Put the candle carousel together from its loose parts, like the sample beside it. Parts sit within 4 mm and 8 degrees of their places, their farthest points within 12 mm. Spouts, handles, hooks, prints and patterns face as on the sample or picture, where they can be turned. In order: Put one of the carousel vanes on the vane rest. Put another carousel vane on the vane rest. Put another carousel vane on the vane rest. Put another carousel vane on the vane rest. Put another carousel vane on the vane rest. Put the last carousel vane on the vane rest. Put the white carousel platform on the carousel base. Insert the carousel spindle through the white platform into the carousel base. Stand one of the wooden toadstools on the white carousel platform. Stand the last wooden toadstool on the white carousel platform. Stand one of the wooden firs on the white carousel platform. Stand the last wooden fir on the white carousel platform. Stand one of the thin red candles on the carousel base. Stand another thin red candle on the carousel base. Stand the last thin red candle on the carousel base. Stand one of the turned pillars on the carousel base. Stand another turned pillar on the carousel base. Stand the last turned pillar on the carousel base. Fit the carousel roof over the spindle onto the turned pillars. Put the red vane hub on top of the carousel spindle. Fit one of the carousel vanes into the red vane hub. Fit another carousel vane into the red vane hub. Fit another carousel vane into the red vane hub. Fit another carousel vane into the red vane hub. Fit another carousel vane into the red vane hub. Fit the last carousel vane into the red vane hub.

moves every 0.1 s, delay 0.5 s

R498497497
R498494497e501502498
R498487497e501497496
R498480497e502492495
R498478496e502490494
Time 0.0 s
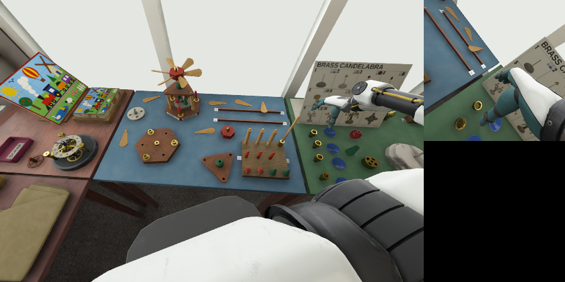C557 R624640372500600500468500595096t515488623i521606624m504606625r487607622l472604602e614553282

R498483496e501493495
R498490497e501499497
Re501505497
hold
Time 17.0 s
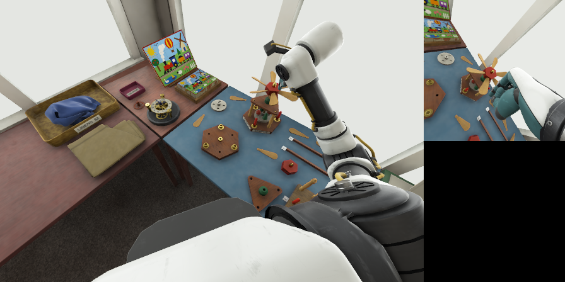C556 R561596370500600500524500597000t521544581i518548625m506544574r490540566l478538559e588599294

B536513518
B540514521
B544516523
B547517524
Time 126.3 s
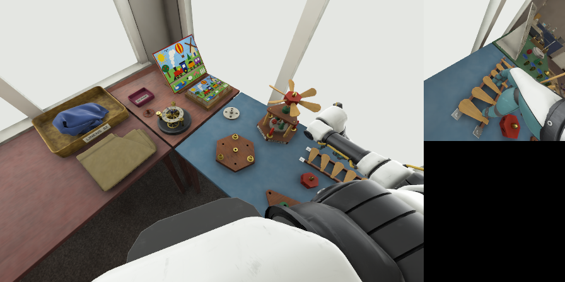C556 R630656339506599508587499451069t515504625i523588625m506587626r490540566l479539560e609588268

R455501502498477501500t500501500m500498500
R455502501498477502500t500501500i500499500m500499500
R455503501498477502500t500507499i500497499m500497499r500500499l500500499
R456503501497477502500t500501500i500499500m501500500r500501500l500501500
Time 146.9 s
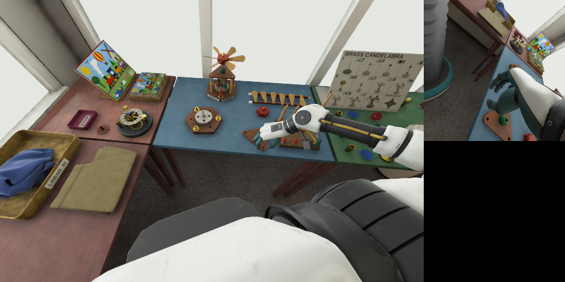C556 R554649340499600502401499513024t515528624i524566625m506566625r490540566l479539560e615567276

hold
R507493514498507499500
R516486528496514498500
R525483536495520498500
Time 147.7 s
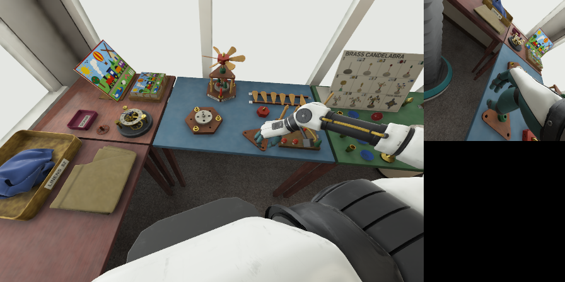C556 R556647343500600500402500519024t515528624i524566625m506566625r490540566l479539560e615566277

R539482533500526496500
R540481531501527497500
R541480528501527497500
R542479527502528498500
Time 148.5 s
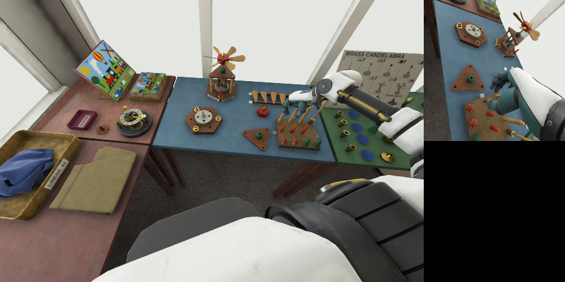C556 R588632373504599490441510580024t515528624i524566625m506566625r490540566l479539560e613568280

R544481519507529498500
R543484517507529498500
R539488515507527499500
R530493511506522499500
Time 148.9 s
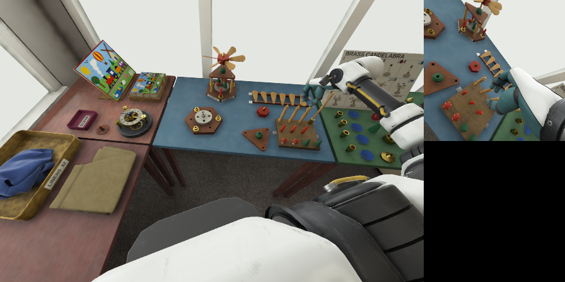C556 R607624384502600493480507598024t515528624i524566625m506566625r490540566l479539560e611571282

R521498507505516499500
R513500503503510499500
R507500501502506499500
R503500500501503499500
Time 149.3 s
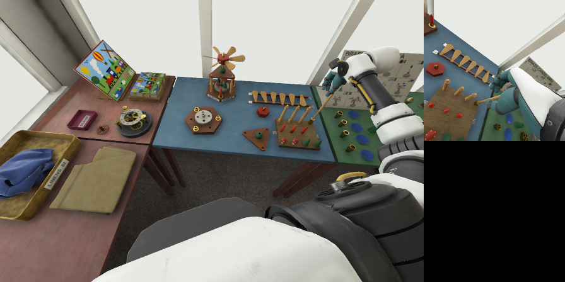C556 R627617392502600502523498597024t515528624i524566625m506566625r490540566l479539560e606577287

hold
R499498498
hold
hold
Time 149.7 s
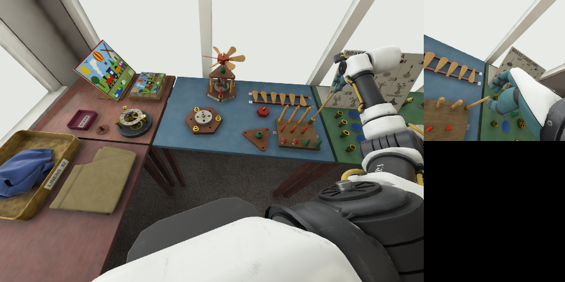C556 R636617396503600507543492590024t515528624i524566625m506566625r490540566l479539560e601582292

hold
hold
hold
R499497497
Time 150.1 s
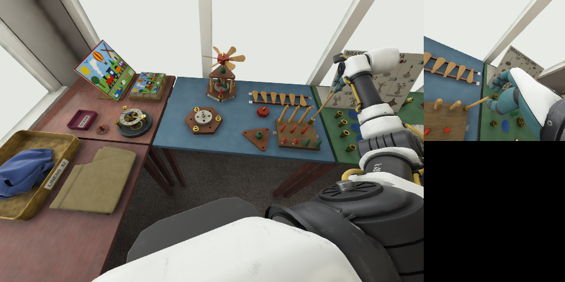C556 R636617396504600508545492589024t515528624i524566625m506566625r490540566l479539560e600583293

hold
hold
hold
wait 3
R499507497
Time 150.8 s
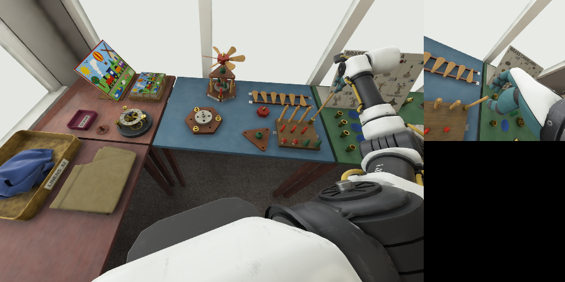C556 R636617396504600508545492589024t515528624i524566625m506566625r490540566l479539560e601582293

R499516497
R499520497
R499516498
R499508498
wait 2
Rt500504500i500496500m500495500
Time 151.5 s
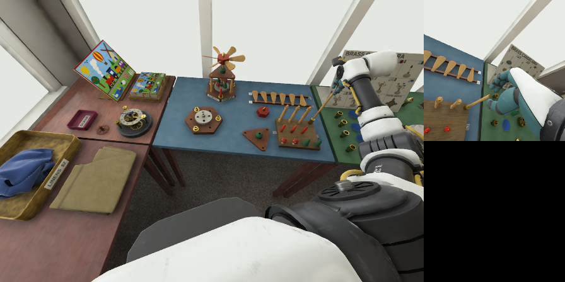C556 R636620395504600507545492589024t515528624i524566625m506566625r490540566l479539560e601583292

hold
Rt500504500i500496500m500495500
Rt500503500i500496500m500495500
Rt500503500i500496500m500495500
Rt500503500i500496500m500495500
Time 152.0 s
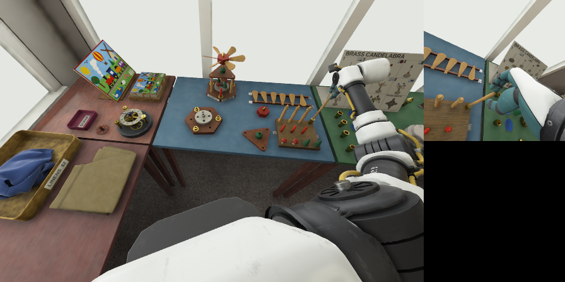C556 R636625395504600508545492589023t515528624i524566625m506566625r490540566l479539560e600585292

Rt500503500i500496500m500495500
Rt500504500i500496500m500495500
Ri500495500m500495500
Rt500504500i500495500
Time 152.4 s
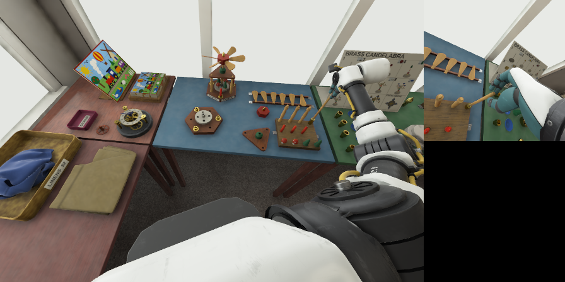C556 R636625395504600508545492589014t515532624i524562625m506560625r490540566l479539560e600585292

Rt500501500i500499500m500499499
Rt500505498i499499499m500498498r500500499l500500499
R499499499t501509497i499497498m500496498r500500497l500500497
Ri499496498m500497498l501500497
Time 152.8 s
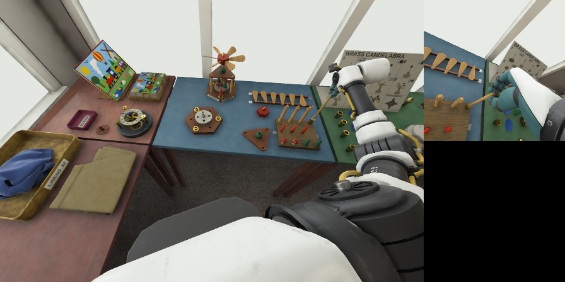C556 R636625395504600508545492589004t515536624i524557625m506553626r490540566l479539560e600585292

R498497498i499495498m500497499r500500497
R498490498r500500497l501501498
R499482498i498494498l500500498
R499475499501500500500r500500497l500500498
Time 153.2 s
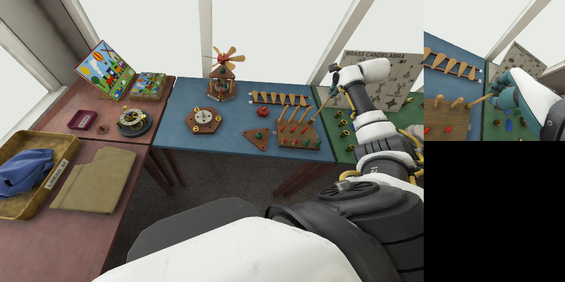C556 R636625395504600508545492589001t515537624i524555626m506551625r490540566l479539559e600585292

R499472499t500507498r500500497l500500498
R499470498
R498474498i499494498m500499500r500501497l500501498
R499483498
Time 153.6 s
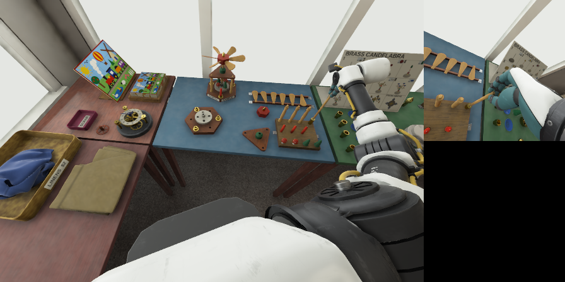C556 R636624395504600507545492589000t516539624i524555625m506549625r490540562l479540556e600585292

hold
Rt501507498r499501499l500501499
hold
R496497498499500500500
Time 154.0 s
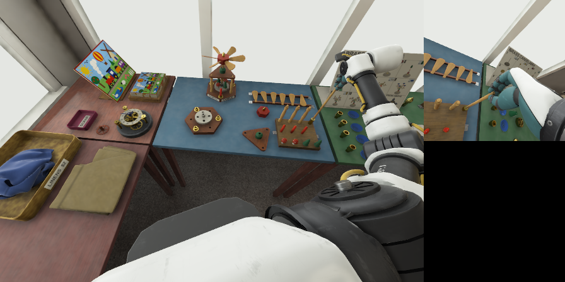C556 R636613395504600508545491589000t515539624i524555625m506549625r490540559l479540553e602580292

R484492495496496499500r500502499
R469487493493492499500
R456486493491489500500
R449489495492488501500
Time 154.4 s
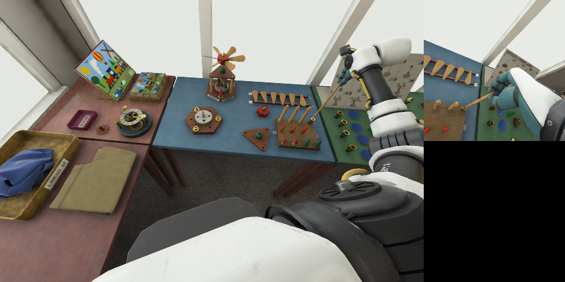C556 R637610395504600508545491589000t515539624i524555625m506549625r490541557l478541552e603579292

R446492499494487501500
R447495502496487501500
R445496504498486502500
R446497505499486502500
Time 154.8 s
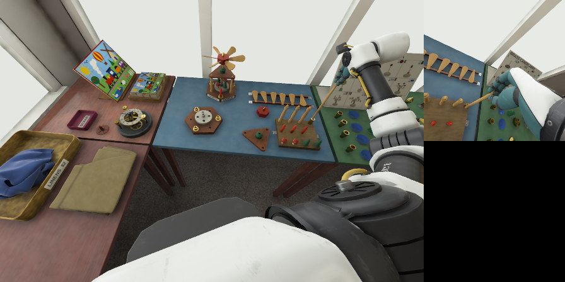C556 R630607394504600503539496592000t515539624i524555625m506549625r490543556l478542551e603578292

R446498505499486502500
R446498505500487502500
R445498505501487502500
R446498504501487502500
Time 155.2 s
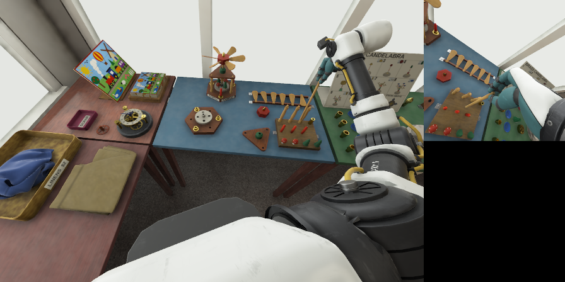C556 R608604393504600495522505597000t515539624i524555625m506549625r490543556l478542551e598583297

R447498504501487502500
R447499504501487502500
R446499504502487502500
R447498503502487502500
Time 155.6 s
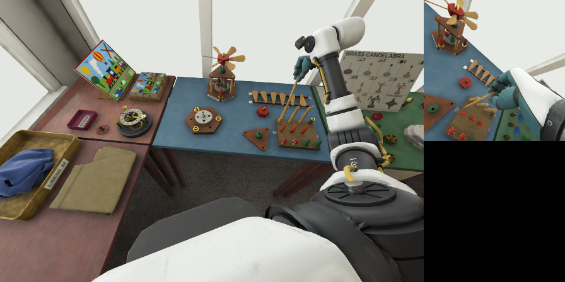C556 R583604396502600495499505600000t515539624i524555625m506549625r490543556l478542551e583593305

R447498503502487502500
R447498503502487502500
R447499502502488502500
R446499502502488502500
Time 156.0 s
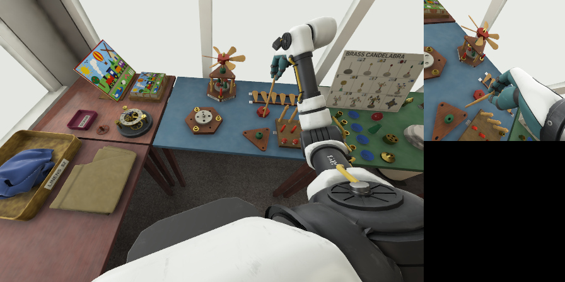C556 R563604399500600496482504598000t515539624i524555625m506549625r490543556l478542551e572597309

R447499502502487501500
R446499502503487501500
R447500501503488502500
R448501501503488502500
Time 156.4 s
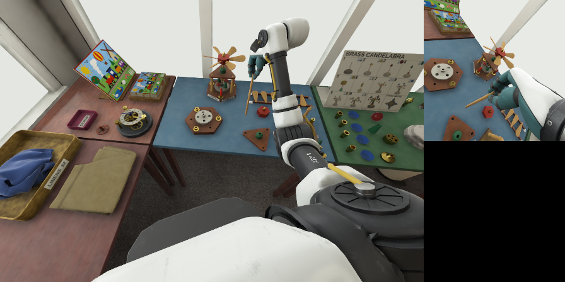C556 R537604401498600499461500592000t515539624i524555625m506549625r490543556l478542551e551600314

R449502500502488501500
R453504500502489501500
R465506500502492501500
R475506499502495501500
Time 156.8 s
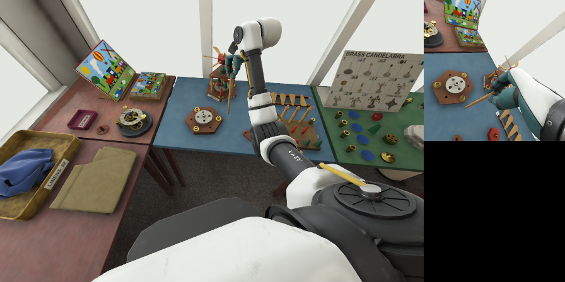C556 R517604403496600501446497584000t515539624i524555625m506549625r490543556l478542551e538600316

R485504498501497500500
R491503498501498500500
R495501499
hold
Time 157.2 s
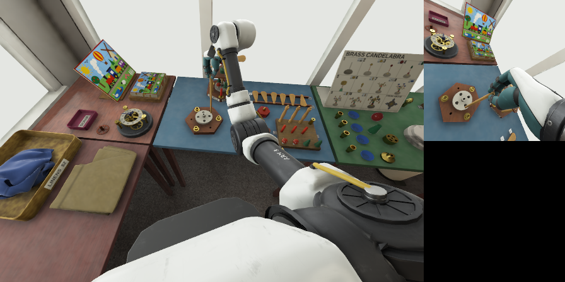C556 R496606404494600504433493574000t515539624i524555625m506549625r490543556l478542551e524597316

hold
hold
R499498498
R498499498t502507498i498493498m500500499
